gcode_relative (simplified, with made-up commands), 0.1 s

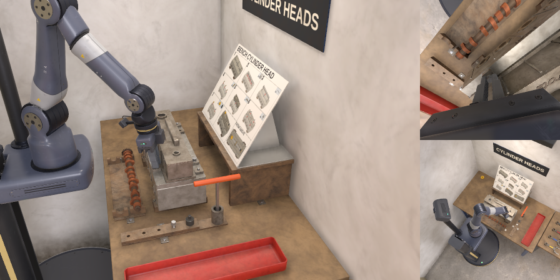R 379 -193 127, 13 -1 -99, 41 91 5, 11. Base. Camera 261 -1239 793, 24 84 -49, 96 -28 -1

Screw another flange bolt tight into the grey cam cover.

G91 G1 X0.0 Y0.0 Z0.0 A0.1 B-0.1 C0.1 S0.4
